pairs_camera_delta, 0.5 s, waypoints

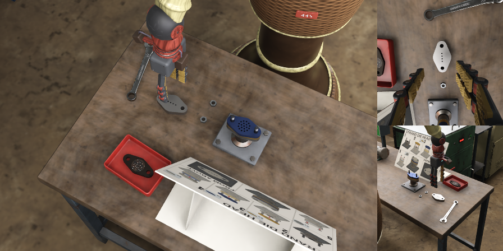R -46 -104 1402, 2 44 90, 47 -79 38, 64. Camera 1356, -2 -42 -91

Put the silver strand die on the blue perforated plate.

position x=-2 y=+18 z=+53 rotation rx=+1.4 ry=+0.4 rz=-0.2
